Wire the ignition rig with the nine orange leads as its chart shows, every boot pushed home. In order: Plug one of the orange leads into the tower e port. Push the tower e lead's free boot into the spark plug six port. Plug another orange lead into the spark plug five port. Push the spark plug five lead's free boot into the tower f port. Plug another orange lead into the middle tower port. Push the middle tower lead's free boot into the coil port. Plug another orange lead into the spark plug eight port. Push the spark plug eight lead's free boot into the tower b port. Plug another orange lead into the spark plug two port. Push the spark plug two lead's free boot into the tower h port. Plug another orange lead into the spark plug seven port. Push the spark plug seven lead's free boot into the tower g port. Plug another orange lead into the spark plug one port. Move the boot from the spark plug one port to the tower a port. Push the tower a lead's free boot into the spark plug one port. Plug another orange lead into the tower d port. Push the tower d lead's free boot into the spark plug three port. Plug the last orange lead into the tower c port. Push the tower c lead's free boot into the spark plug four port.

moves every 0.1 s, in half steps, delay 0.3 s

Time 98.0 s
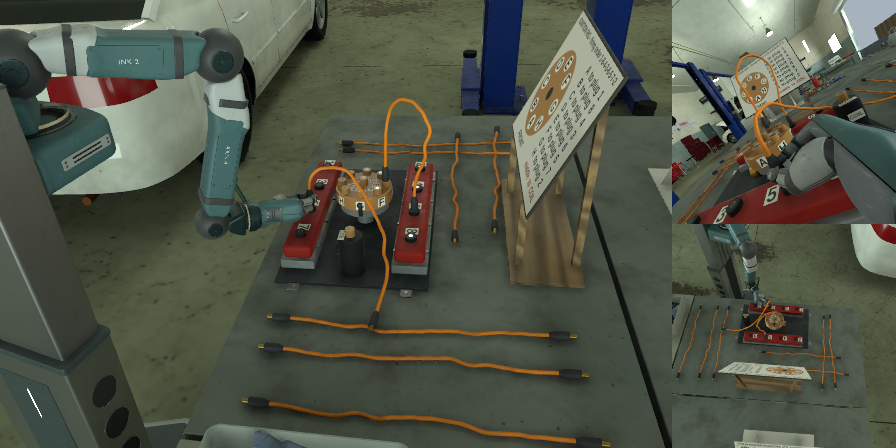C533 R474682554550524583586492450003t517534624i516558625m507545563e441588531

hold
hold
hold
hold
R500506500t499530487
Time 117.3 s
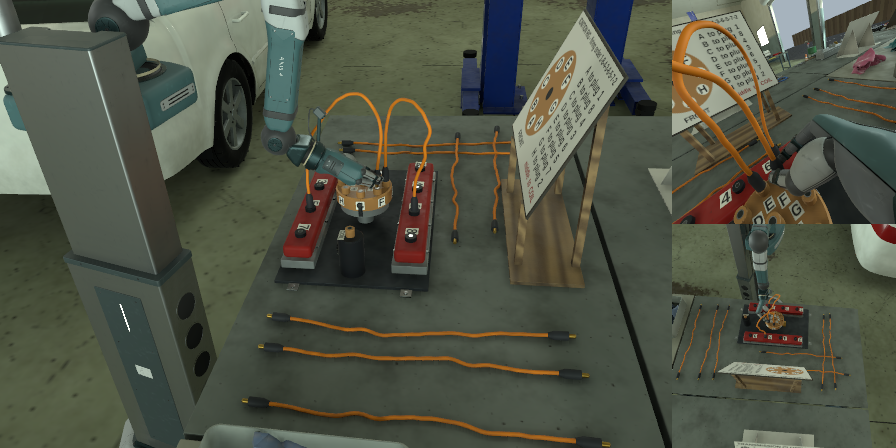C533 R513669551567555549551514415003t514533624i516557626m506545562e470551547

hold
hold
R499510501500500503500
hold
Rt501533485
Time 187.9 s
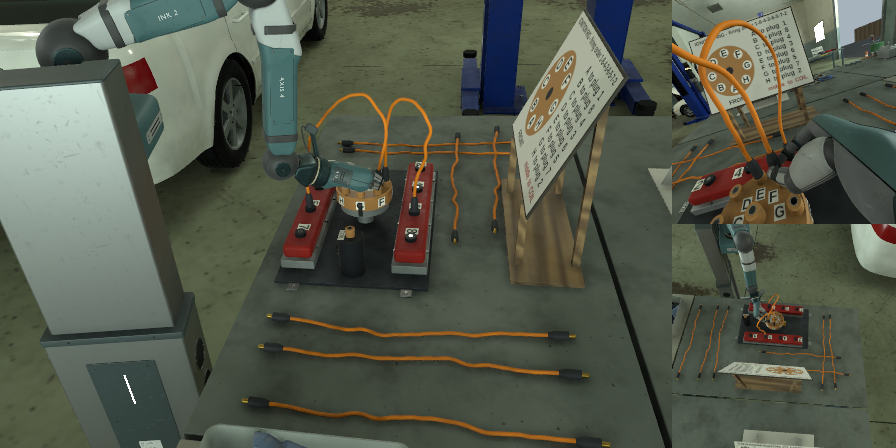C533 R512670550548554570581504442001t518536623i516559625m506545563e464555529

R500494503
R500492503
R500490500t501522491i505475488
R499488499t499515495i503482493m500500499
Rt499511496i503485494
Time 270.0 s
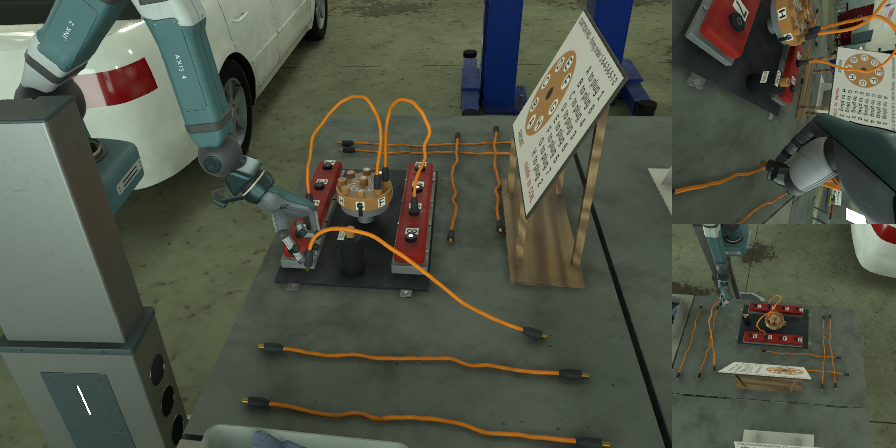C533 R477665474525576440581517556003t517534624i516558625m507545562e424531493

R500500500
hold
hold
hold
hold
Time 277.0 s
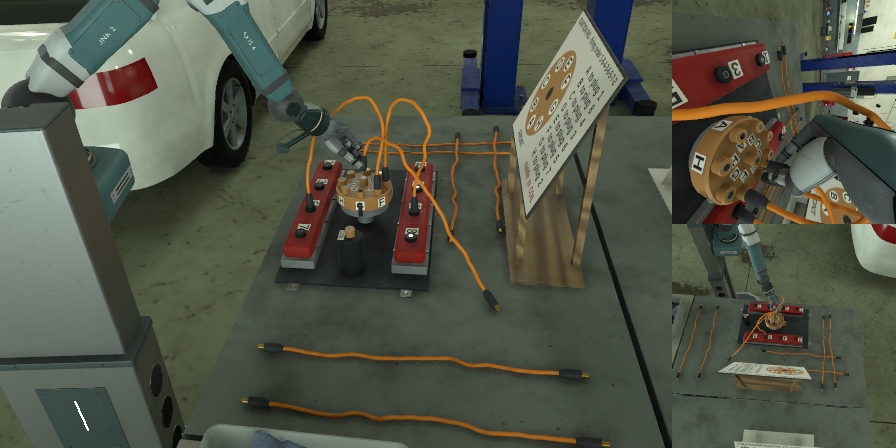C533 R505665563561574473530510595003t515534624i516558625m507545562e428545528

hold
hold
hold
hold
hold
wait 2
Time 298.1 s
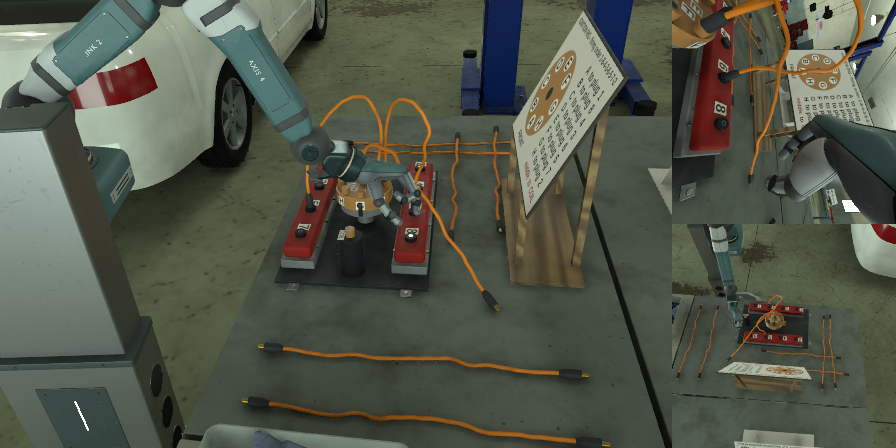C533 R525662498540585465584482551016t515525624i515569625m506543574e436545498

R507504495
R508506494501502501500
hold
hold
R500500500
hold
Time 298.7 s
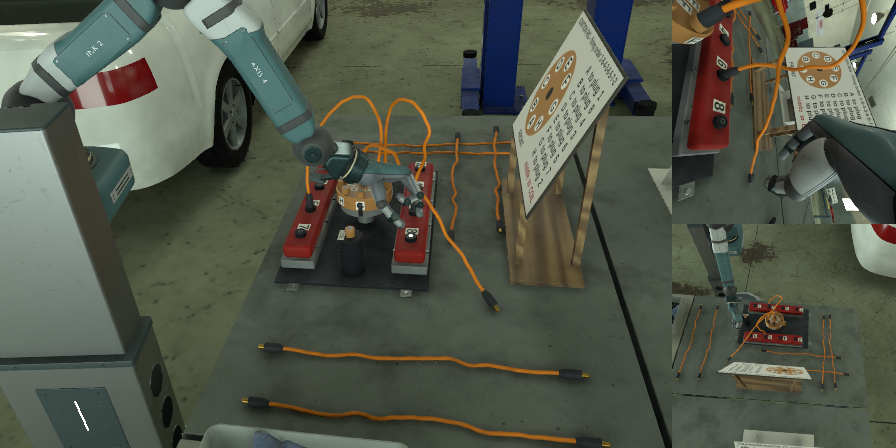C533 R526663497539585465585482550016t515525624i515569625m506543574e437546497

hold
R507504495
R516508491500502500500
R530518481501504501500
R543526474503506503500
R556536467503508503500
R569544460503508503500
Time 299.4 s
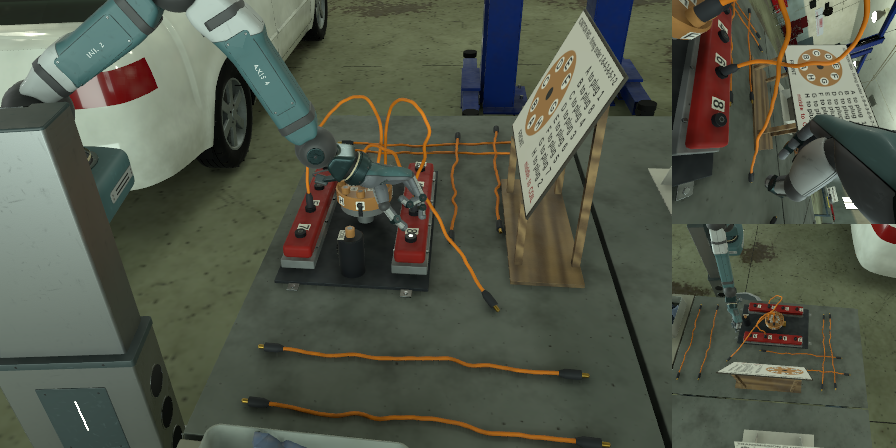C533 R529664496539585464585482549016t515525624i515569625m506543574e439549496

R581554455502508504500
R592562451500508506500
R591564453499504507500
R583562462496502507500
R566558471495500506500
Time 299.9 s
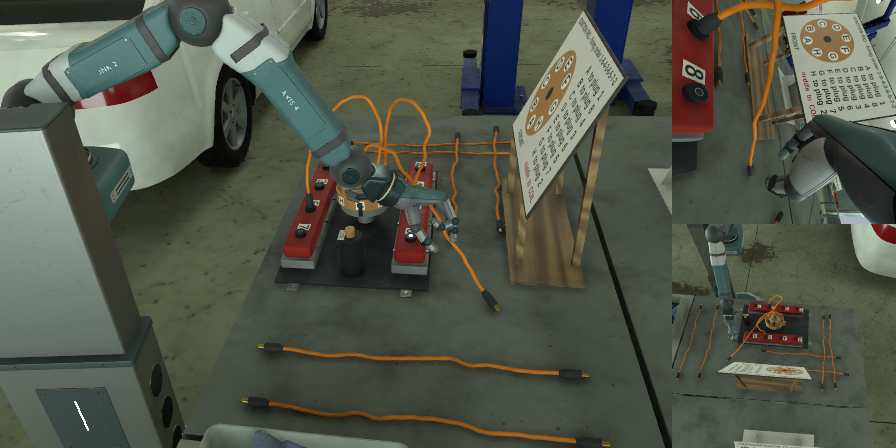C533 R546675486533587463589485543016t515525624i515569625m506543574e448568491

R550554480493498505500
R532544488495496503500
R518534495
R508520500
hold
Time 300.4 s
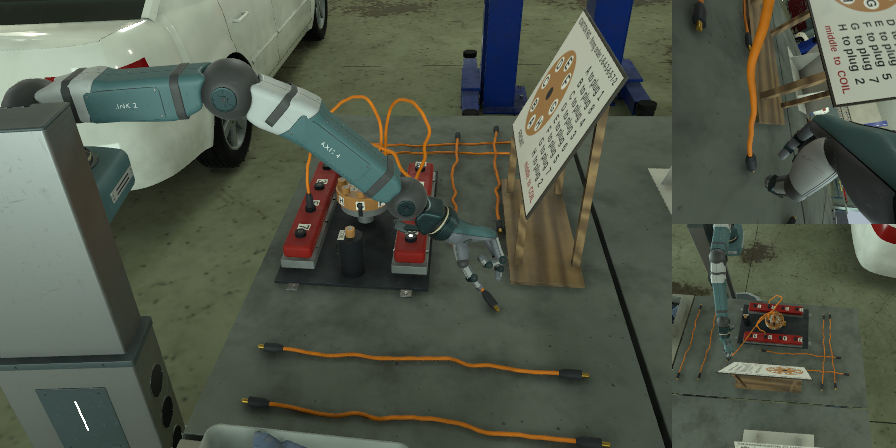C533 R563691477526588460590493543016t515525624i515569625m506543574e452596488

hold
hold
hold
hold
hold
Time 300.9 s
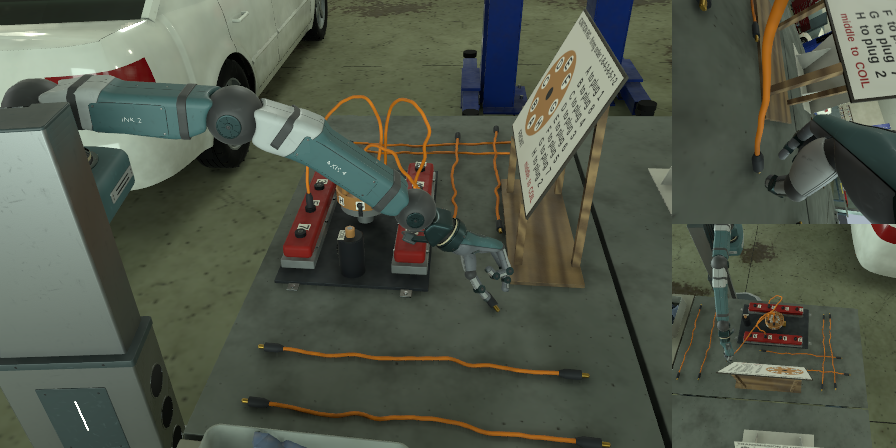C533 R565694477527588460590493543016t515525624i515569625m506543574e452601488

R495504506501502501500
R489510512504502504500
R489520515
R493530510504502501500
R496530504
R499522501
R500512500
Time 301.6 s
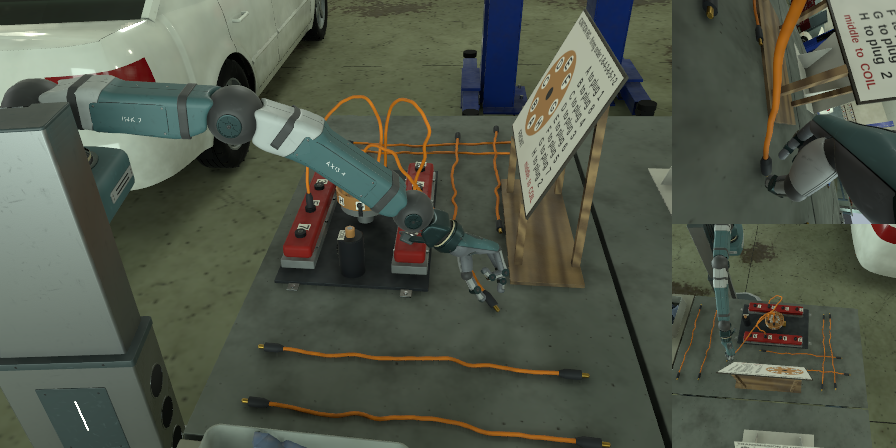C533 R563697479525589461590493542016t515525624i515569625m506543574e452601489

R500504500
hold
hold
Rt500503500i500496500
hold
Rt500503500i500496500
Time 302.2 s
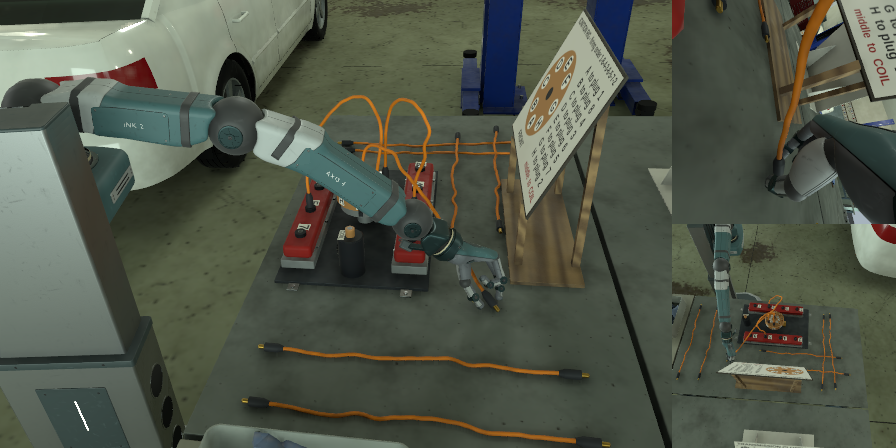C533 R563701479524589462591493542016t515525624i515569625m506543574e452606489

Rt500503500i500496500
Ri500496500
Rt499503500i500496500
Rt499503500i500495500
Ri500495500
Rt500503500i500497500
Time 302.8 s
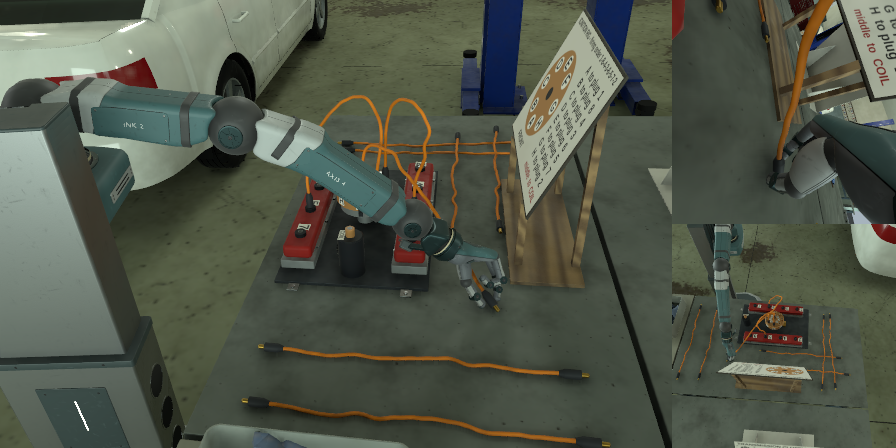C533 R563701479524589462591493542009t516529624i516563625m506543574e452606489

Rt501509497i502490496m500500499
Rt503520493i504480491m500500497
Rt503528488i505473486
Rt503528488m500500497
Rt503528488i504473486m500500497
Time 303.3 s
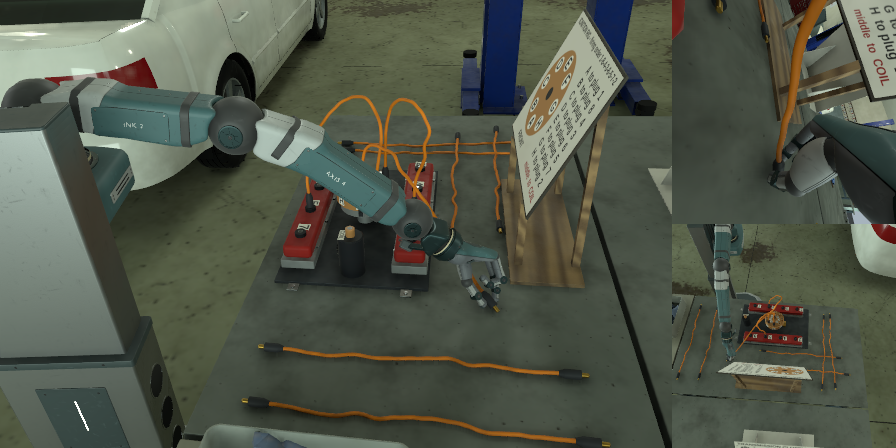C533 R563701479524589462591493542004t515532624i516559625m506544574e452606489

Rt504528488m500500497
Ri504472486m500500497
Rt504529487m500500497
Ri505471485m500500497
R500500500m500500497
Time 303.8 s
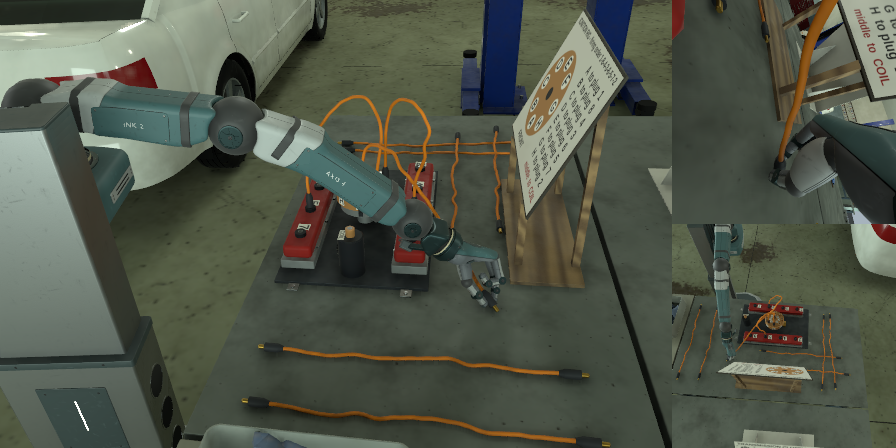C533 R563701479524589462591493542002t515533623i516558625m506544569e452606489

R500502500t505529487m500500497
hold
hold
Rm500501499
hold
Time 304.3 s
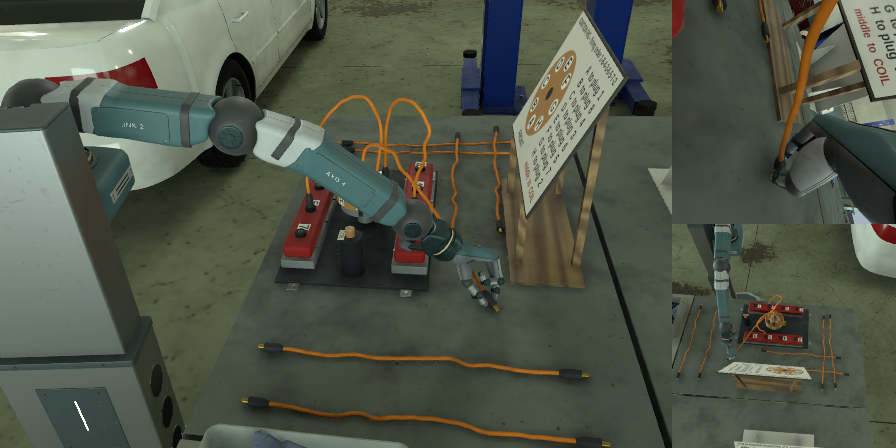C533 R563702479524589462591493542002t515534623i517558625m506544564e452606489

hold
R499490501
R496476502501502501500
R487460502506506500500
R473450506513512501500
R452446511524522500500
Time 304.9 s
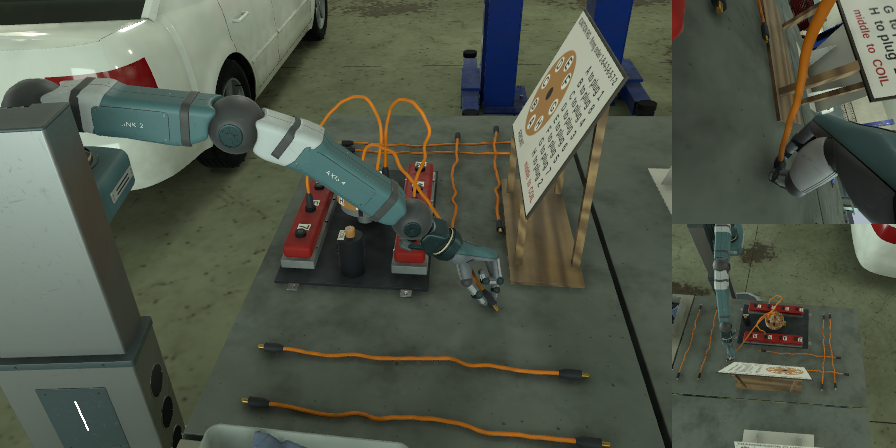C533 R562700480524589462591493541003t515534623i517558625m506545563e452603489

R433450518534530501500
R416448524543538501500
R404444532548542500500
R399442538551544500500
R396444544551544500500
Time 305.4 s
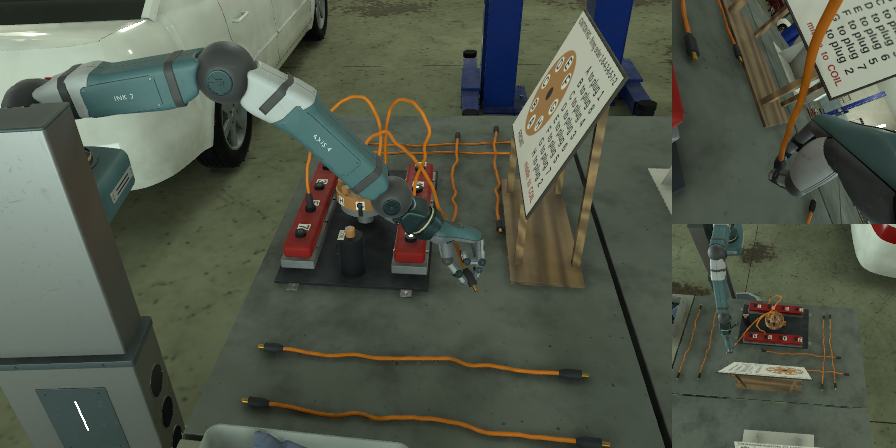C533 R551688483519595476596486523003t515534623i517558625m506545563e451583490

R396450549551542500500
R398456554551542503500
R398460556551540503500
R401460556550538504500
R408462552545534503500
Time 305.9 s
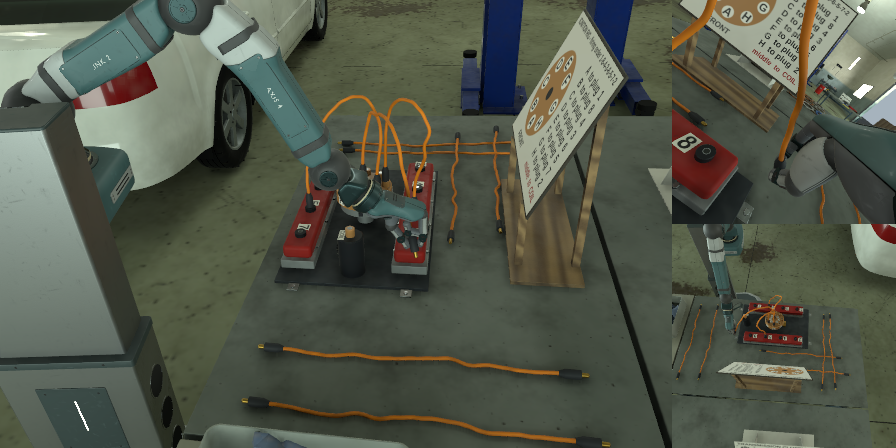C533 R525674495519597513596484478002t515534623i517558625m506545563e442555492

R419466543540532504500
R432480533534526504500
R448496525527522503500
R470512516516512503500
R486520509509506502500
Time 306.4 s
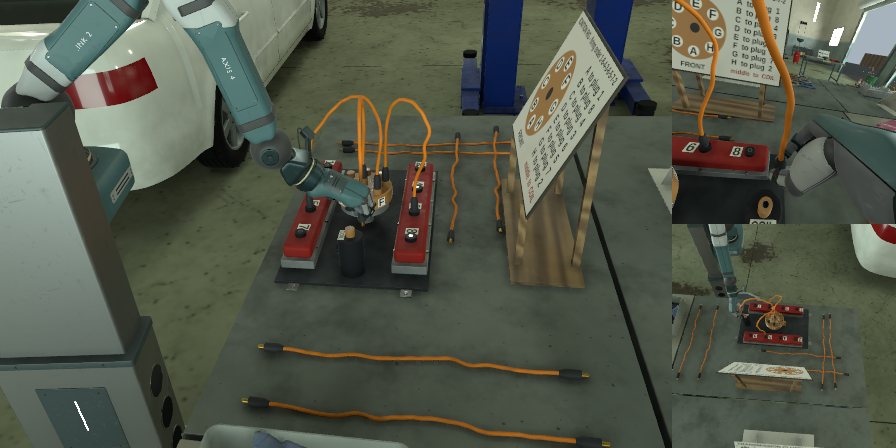C533 R500664509527585545583503444002t515534623i517558625m506545563e430538498

R496516504
R499506501500500500500
hold
hold
hold
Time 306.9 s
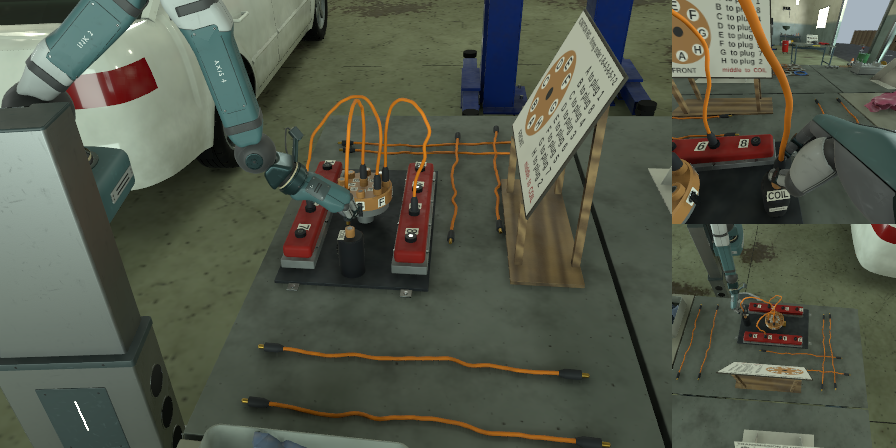C533 R496667512529581550579509439002t515534623i517558625m506545563e431539499

hold
hold
Rt506529487
hold
hold
hold
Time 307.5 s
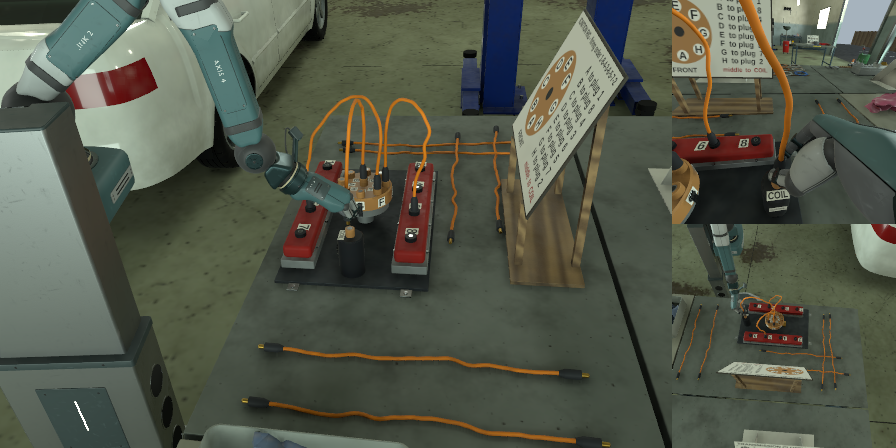C533 R496667512529581550579509440003t516534623i517558625m506545563e431539499

hold
hold
hold
Rt501529487
hold
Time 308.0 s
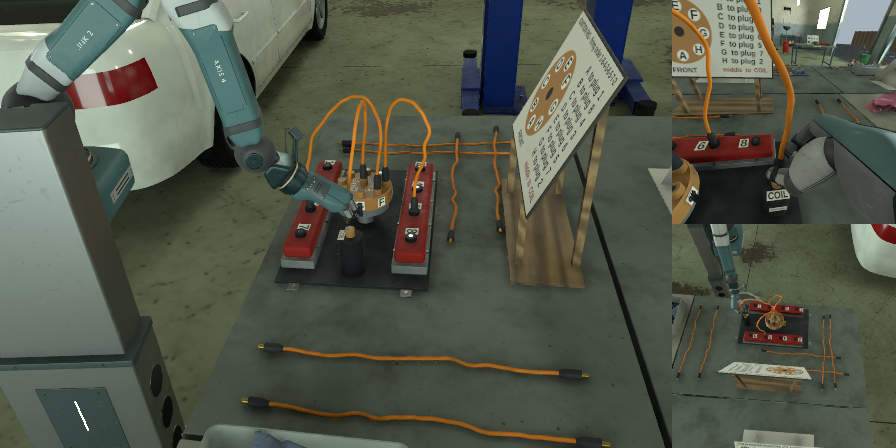C533 R496667512529581550579509440002t519534623i517558625m506545563e431539499

hold
R501504501497496500500
R504506501494494500500
R504508501493492499500
R504508501493492499500
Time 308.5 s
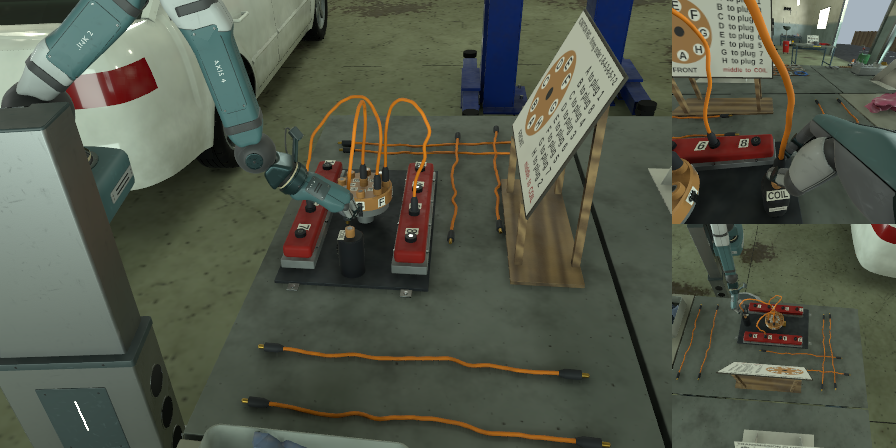C533 R496667512529582550580508440002t518534623i517558625m506545563e431539499

R501508501
R500506500
R500506500
hold
R500504500
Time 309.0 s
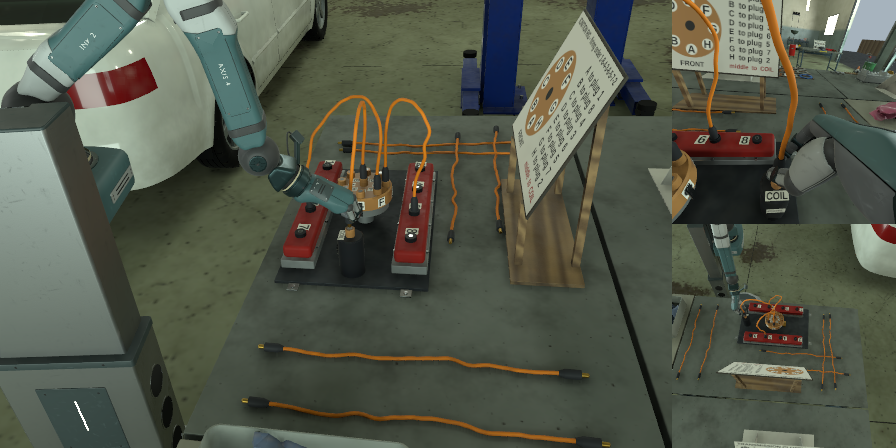C533 R497669512527584547583506444002t518534623i517558625m506545563e432540499

R500506500t500528487
R500508500
R500510500
R500512500
R500512500
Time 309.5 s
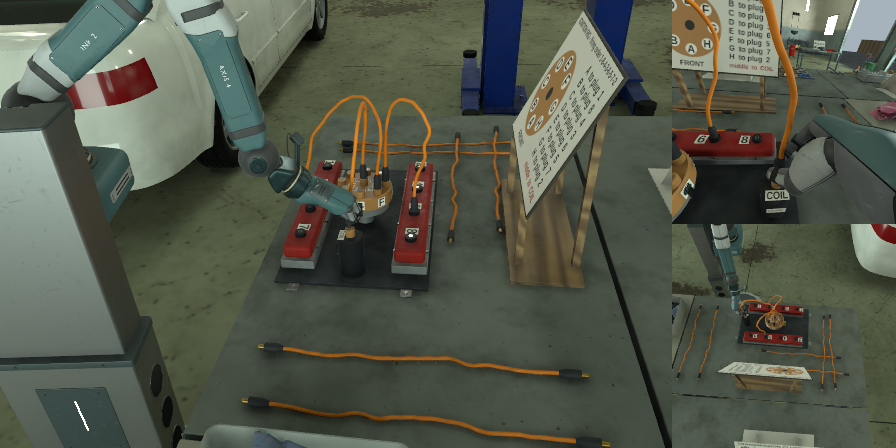C533 R497670512527584548582505444002t518534623i517558625m506545563e433541499

hold
hold
hold
hold
hold
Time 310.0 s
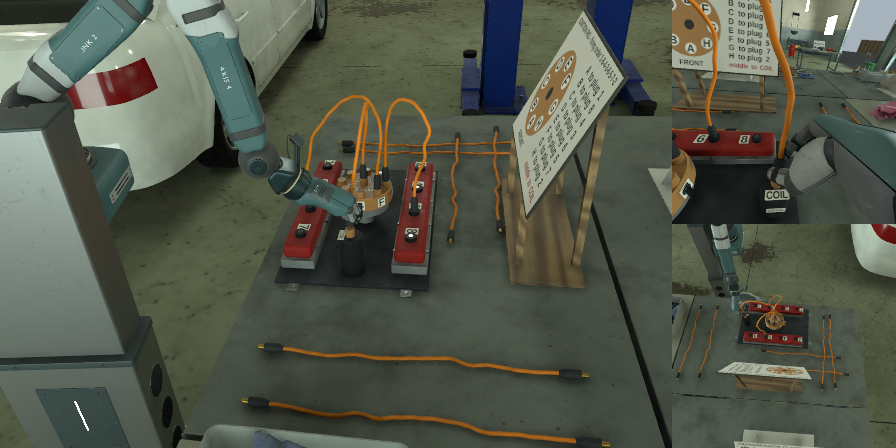C533 R497670512527584547582505444002t518535623i517558625m506545563e433542499

hold
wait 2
R499506501t500527489
R496508502t499525489i505471485
R496512502t499525490i505472486
R496514502
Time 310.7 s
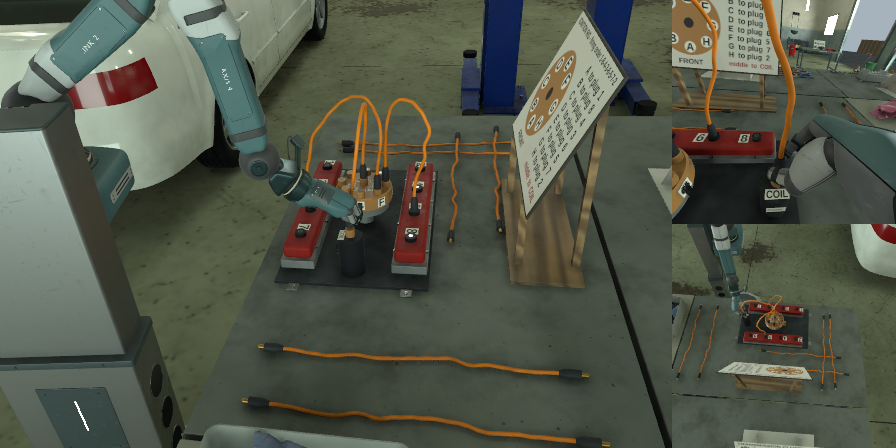C533 R497671512527584547582505444002t517534623i517558625m506545563e434542499

R496516502t500524490i505473487
R496518502
R496520502
R496518502
R496514502
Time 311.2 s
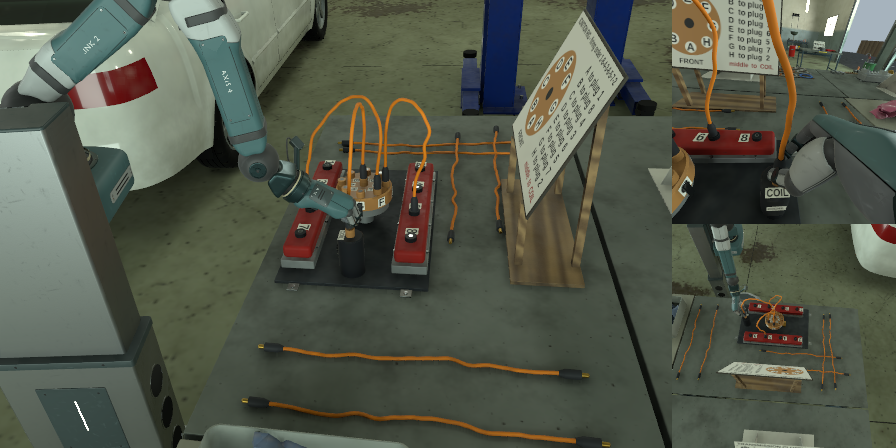C533 R497672512527584548583505444002t517534623i516558625m506545563e434543499

hold
R496514502t499524490i505474487
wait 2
R496506502t499512496i502486495
R496498502t499500500i499500500
Rt500498500i499502500
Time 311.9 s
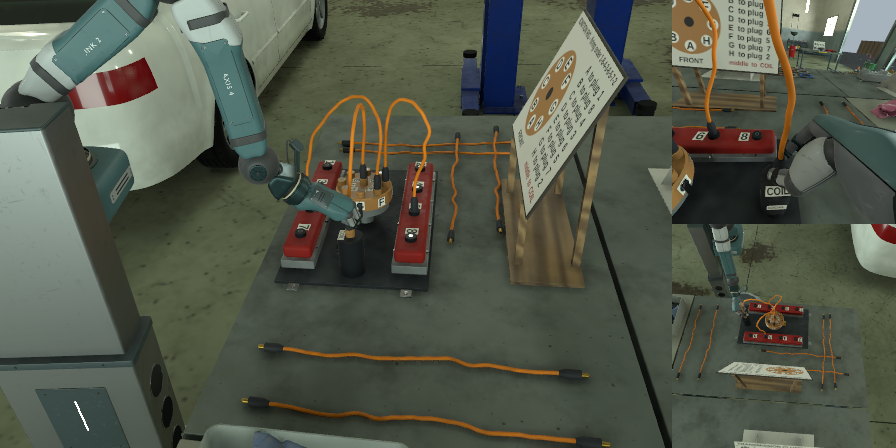C533 R497673512528584548583505444002t517534623i517558625m506545563e435544499

Rt500496500i499503500
Rt500494500i500506500m500500502
Rt499494501i500507500m500500504
Ri500507500m500499504
Rt499498501i500503500m500499507
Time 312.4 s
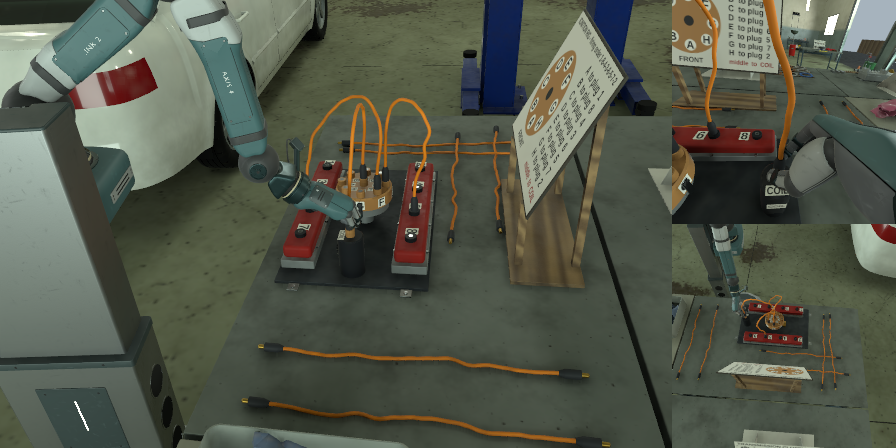C533 R496672512527584548583506444006t517532623i516562625m506545563e435543499

Ri499500500m500500504
Rm500500506
R499498499t500499500i499500500m500499503
R494490492499502501500m500499503
R486480482t499499500m500500502
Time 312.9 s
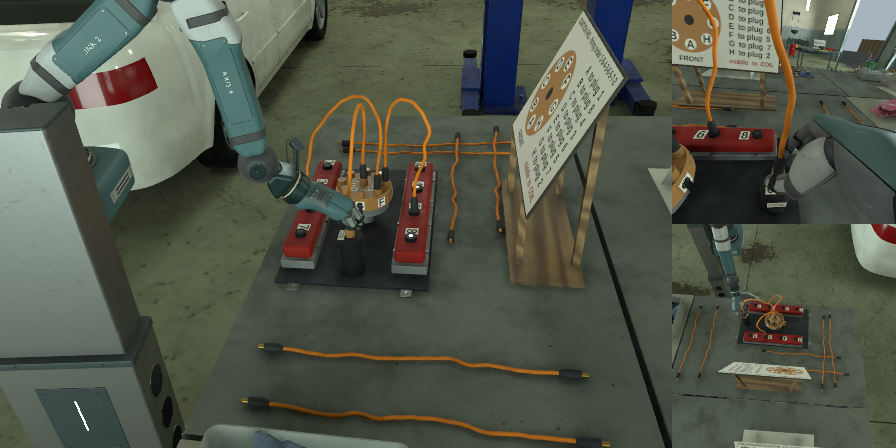C533 R496673512527584548583506444016t516526625i515569625m506544570e435543499

R481468467495502503500
R481458453492502506500
R488450435481494512500
R499446424470482521500
R512452430463468529500
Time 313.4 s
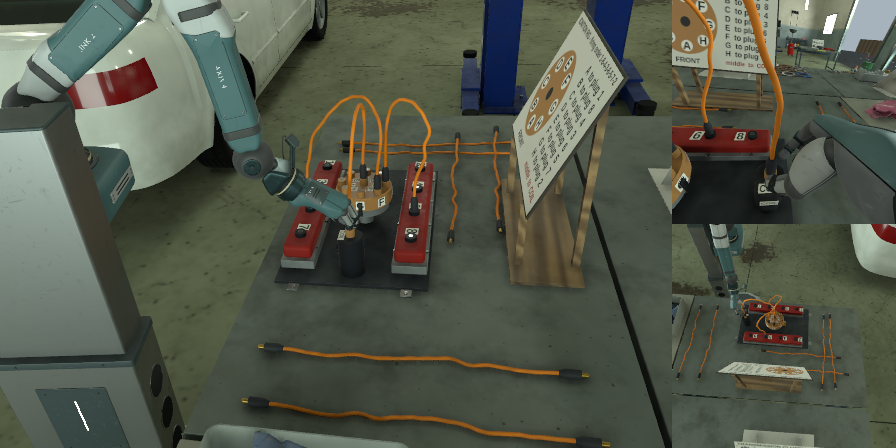C533 R493668507526585545582506443016t515525624i515569625m507543574e429537496

R520460445463456532500
R521472465465448533500
R517478481468444533500
R516486491473442533500
R517490493476440532500
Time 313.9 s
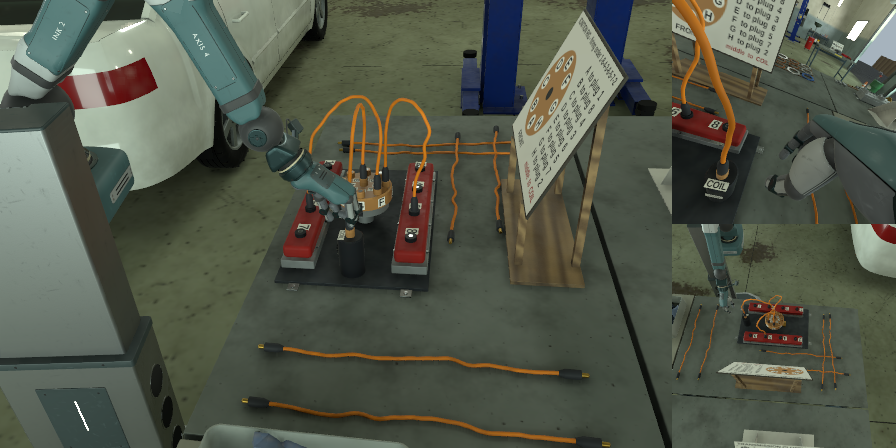C533 R493657492502597525590509458016t515525624i515569625m507543574e420529491

R515492489479438532500
R513494485483438533500
R512494481488438535500
R506496478492440536500
R497498479495442533500
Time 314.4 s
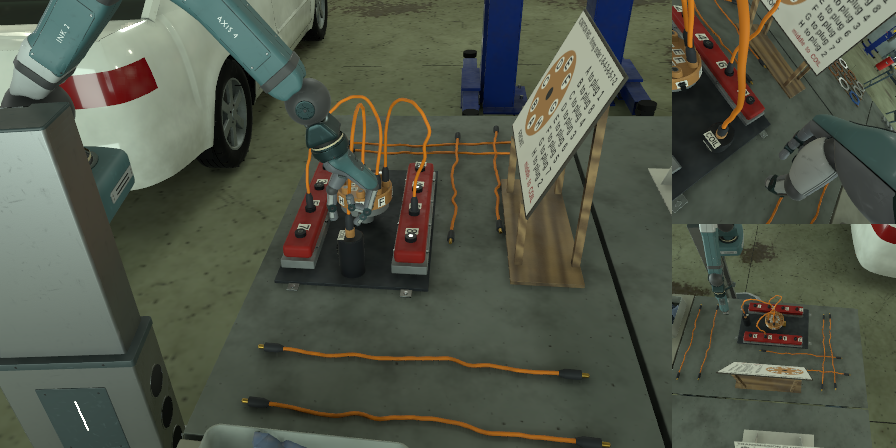C533 R496653487468595493595532504016t515525624i515569625m507543574e423532491

R489500479499444528500
R481500483500450524500
R477502487503458521500
R480502493502466515500
R483504495502476510500
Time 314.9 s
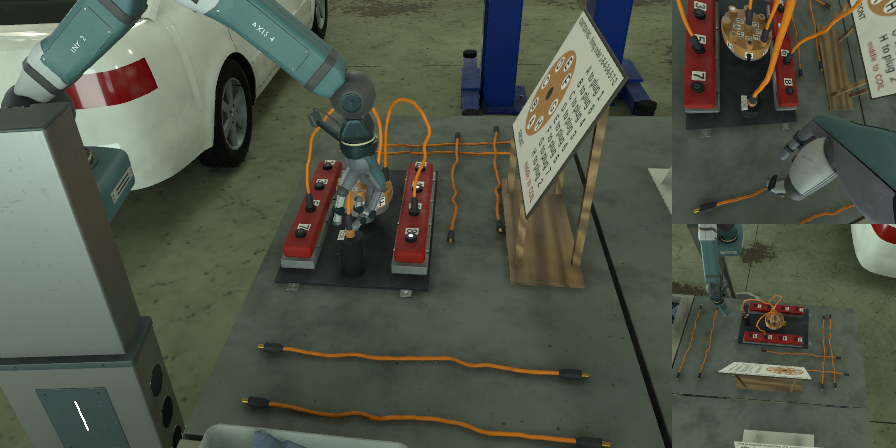C533 R495652480454580463564559549016t515525624i515569625m507543574e432541489

R490502499502488504500
hold
hold
R500500500
B500500499
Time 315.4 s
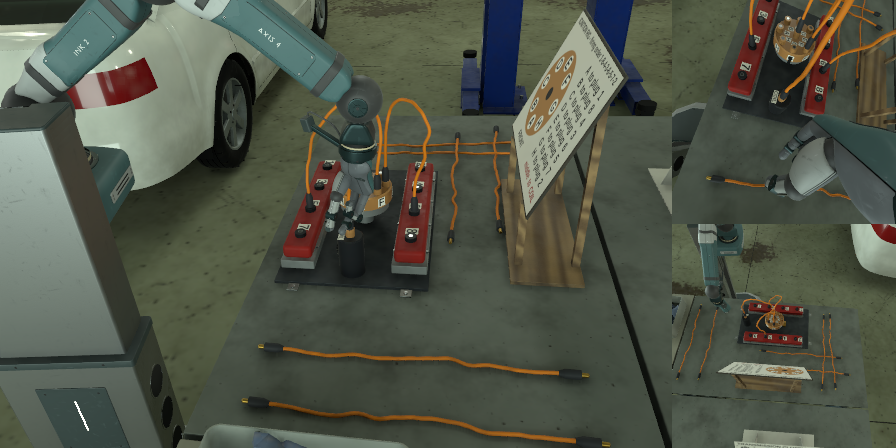C533 R491652478455577454545564563016t515525624i515569625m507543574e433542489

B504500494
B510500483
B518499469
R500500503 B526499456
R500500500 B533498446
R500500500 B538498437
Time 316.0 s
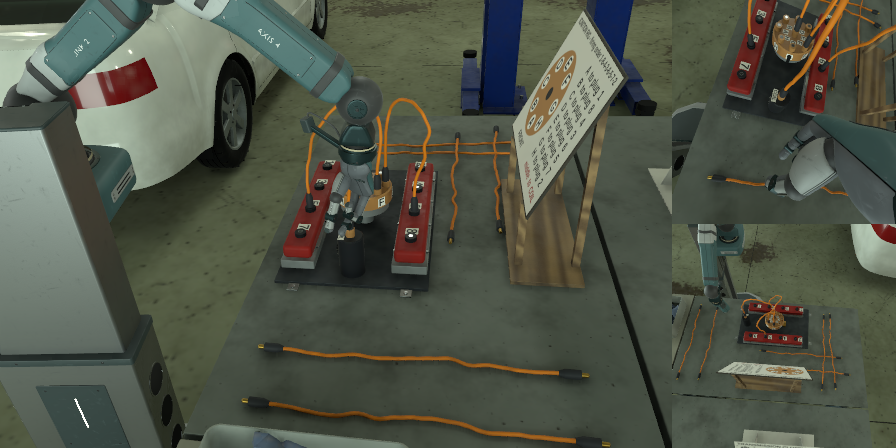C533 R491652476453577456548564560016t515525624i515569625m507543574e434542490

B542497429
R500500500 B545497425
B547497421
R500500500 B548497420
B547496421
